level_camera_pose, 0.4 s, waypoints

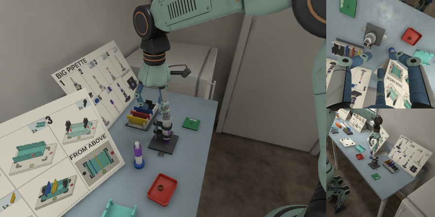R -20 354 481, 1 100 1, -49 1 -87, 46, tips 0 -31 146, 26 15 147, -27 15 147. Camera 574, 1 61 80, 100 -1 0
R495589370501600501451501413046t500500500i500500500m500500500

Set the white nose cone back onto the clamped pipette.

R480607353500600500458500409046
